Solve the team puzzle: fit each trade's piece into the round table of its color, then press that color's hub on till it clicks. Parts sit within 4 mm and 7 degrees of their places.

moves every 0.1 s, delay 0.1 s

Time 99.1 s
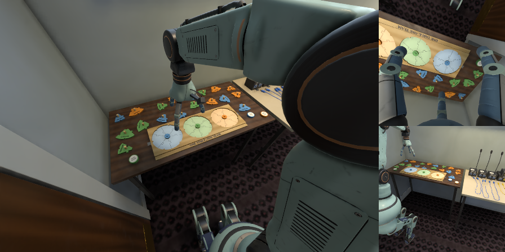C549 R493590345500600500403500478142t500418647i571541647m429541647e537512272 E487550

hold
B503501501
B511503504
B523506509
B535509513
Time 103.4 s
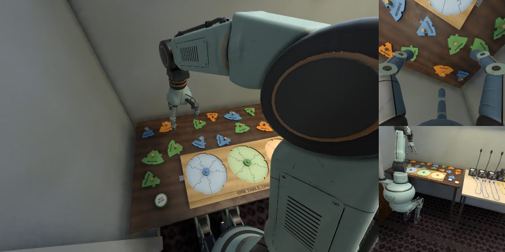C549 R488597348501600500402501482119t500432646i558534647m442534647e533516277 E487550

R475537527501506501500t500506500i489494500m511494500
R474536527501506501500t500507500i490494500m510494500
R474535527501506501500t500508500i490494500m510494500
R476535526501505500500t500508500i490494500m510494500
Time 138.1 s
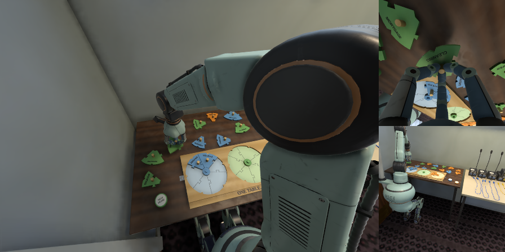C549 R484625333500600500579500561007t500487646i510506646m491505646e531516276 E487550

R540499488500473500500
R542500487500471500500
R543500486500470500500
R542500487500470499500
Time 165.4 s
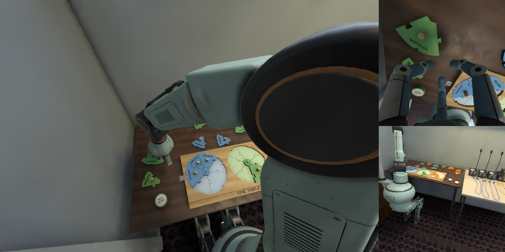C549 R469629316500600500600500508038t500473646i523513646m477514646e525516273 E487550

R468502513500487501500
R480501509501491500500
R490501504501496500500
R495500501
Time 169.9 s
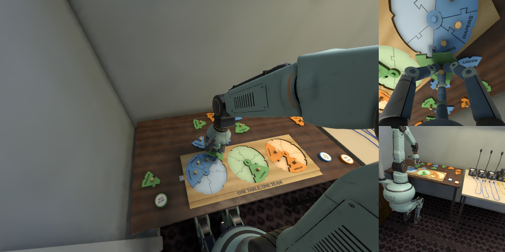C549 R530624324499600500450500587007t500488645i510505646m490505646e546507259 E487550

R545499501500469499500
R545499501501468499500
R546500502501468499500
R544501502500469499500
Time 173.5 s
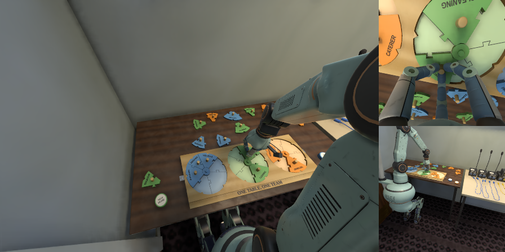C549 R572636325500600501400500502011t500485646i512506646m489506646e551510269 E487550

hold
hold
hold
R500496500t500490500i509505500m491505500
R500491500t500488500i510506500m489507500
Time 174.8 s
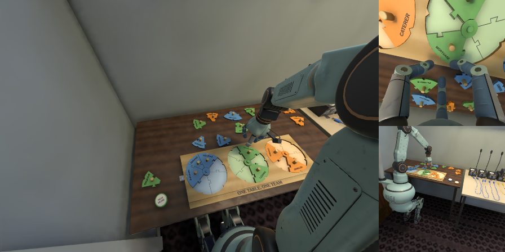C549 R573628339500600500400500507037t500473647i523513646m477513646e552511271 E487550

R503504551500505501500
R503504550500505500500
R502503544501504500500
R501502537501504500500
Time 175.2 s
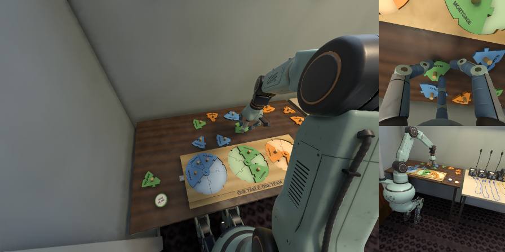C549 R574630361500600499401500514037t500473647i523513646m477513646e555520288 E487550

R501502526
R501502515
R501500506
R500500502500501500500
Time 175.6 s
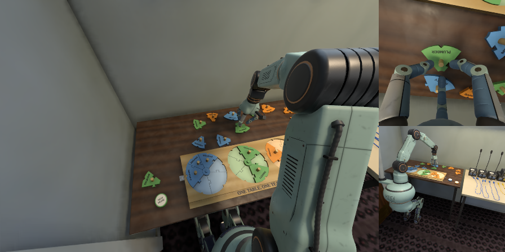C549 R574630371500600500401500517037t500473647i523513646m477513646e557527296 E487550

R500500500
hold
Rt500505500i496498501m503498501
R500502500
R500505500t500505500i496498500m504498500
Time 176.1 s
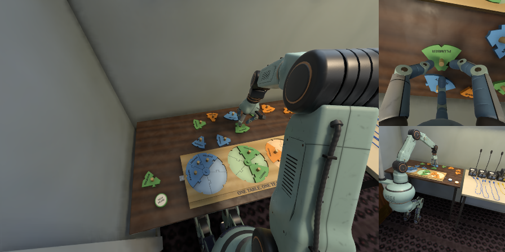C549 R575630371500600500402500517036t500474647i523513646m477513646e557527297 E487550

R501509500t500505500i495497500m505497500
R501512500t500505500i495497500m505497500
R500512500t500505500i495497500m505497500
R500511500t500505500i495497500m505497500
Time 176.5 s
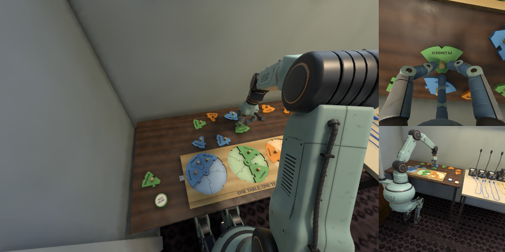C549 R575634371500600500402500517022t500482647i517509647m483510647e557529298 E487550

R500508500t500505500i495497500m505497500
R500505500t500505500i495497500m505497500
Rt500505500i494497500m505497500
Rt500501500i498499499m502499499
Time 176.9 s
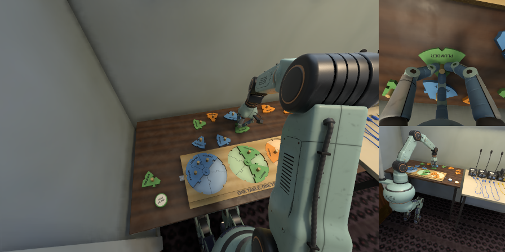C549 R575637371500600500402500517011t500487647i512507647m488507647e557529299 E487550

R500501500t500507496i490495494m509495494
Rt500513493i483490489m517490489
Rt500516490i479488485m521488485
Rm520488486
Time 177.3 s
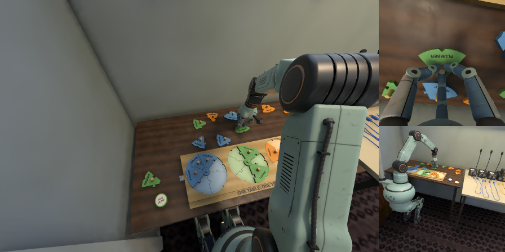C549 R575638371500600500402500517007t500489646i510506647m489506647e557529299 E487550

R500499500t500515491
R500494500m520489487
R500487500
R500478500
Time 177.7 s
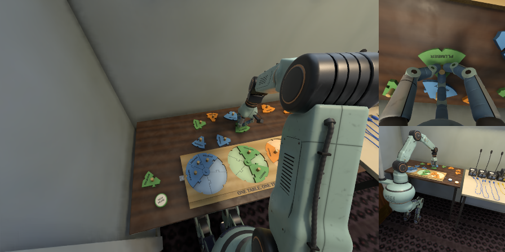C549 R575636371500600500402500517007t500489646i510506646m489506646e557529299 E487550

R500472499
R499476496500503500500
R497482491500508500500
R494492482500516500500
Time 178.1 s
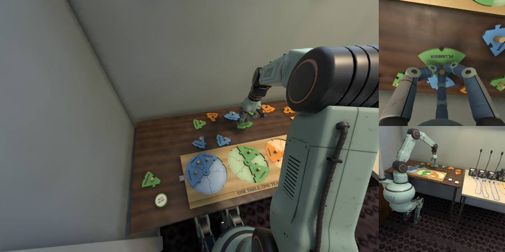C549 R574626370500600500402500521007t500489646i510506646m489506646e557525295 E487550

R491497474500523500500
R490499469500527500500
R489500467499528500500
R489500466499529500500
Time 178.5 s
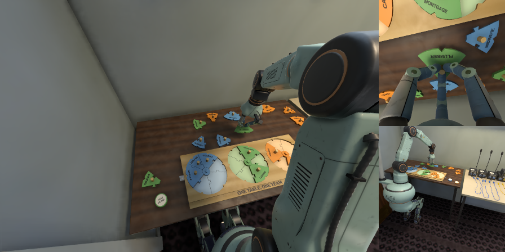C549 R571624358500600501415500553007t500489646i510506646m489506646e554519286 E487550

R489500467500529500500
R489500466500529501500
R489500467499529501500
R489500468499529500500
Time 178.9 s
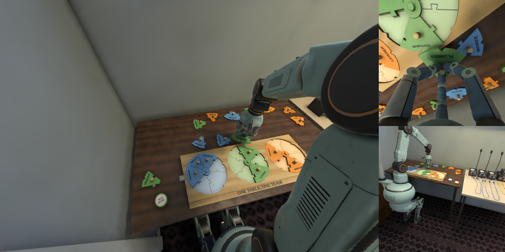C549 R566625343500600501446499584007t500489646i510506646m489506646e551513275 E487550

R489499467499529500500
R489499467499529501500
R489500466499529501500
R490500467500529500500
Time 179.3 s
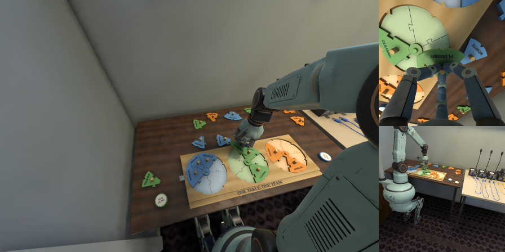C549 R561624329500600500487500599007t500489646i510506646m489506646e548509263 E487550

R490500468500529500500
R490500471499525500500
R491500475499522500500
R494503483499516501500
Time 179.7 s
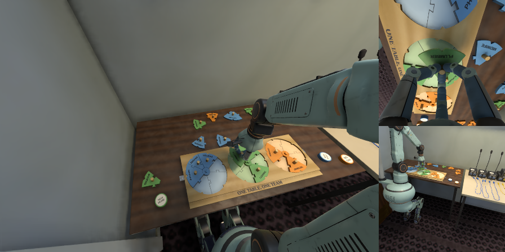C549 R556625314501600500530500595007t500489646i510506646m489506646e547505249 E487550

R497507491500509501500
R499513496
R500516499
R500514500
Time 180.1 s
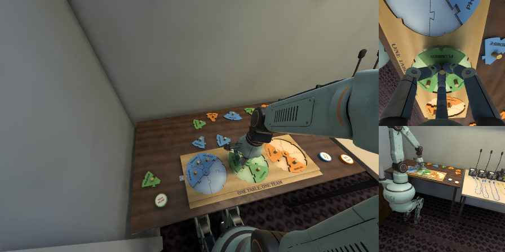C549 R556629312500600500538500593007t500489646i510506646m489506646e547506251 E487550

R500510500
R500505500
hold
hold
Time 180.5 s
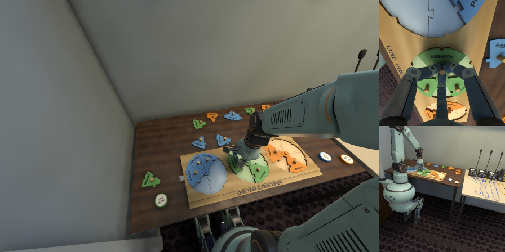C549 R555632312500600500538500593007t500489646i510506646m489506646e547506253 E487550

hold
R500500500501500499500
R501501500
R501503499501500499500
R500505499
R500505500
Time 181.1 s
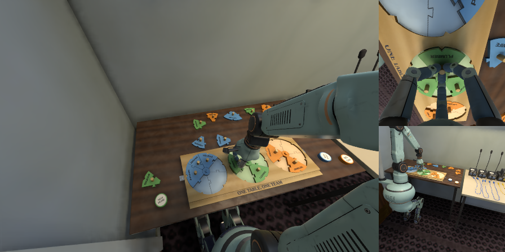C549 R556633312501600501538498593007t500489646i510506646m489506646e547506253 E487550

R500505501
R500505500i480488486m520490487
R500504500
R500503500
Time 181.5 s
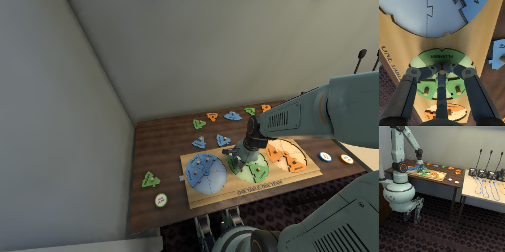C549 R556635312501600501538498593007t500489646i510506647m490506646e547506255 E487550

R500501500
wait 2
Rt500507496i489494494m511495494
Rt500501500i499500500m501500500
Rt500498500i502501500m498501500
Rt500497500i503502500m497502500
hold
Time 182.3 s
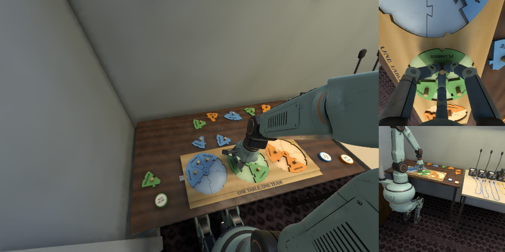C549 R556636312501600502538498593011t500487646i512507647m488507647e547507255 E487550

hold
Rt500499500i501501500
Rt500499500
Rt500498500
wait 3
R500496500t500489501i509505500m490505500
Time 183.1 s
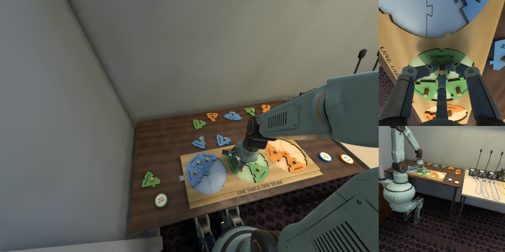C549 R556636312501600502538498593016t500484646i514508647m486508646e547507256 E487550

R500491500
R500485500t500492500
R499482501
R495485504500499500500i502501500m499501500
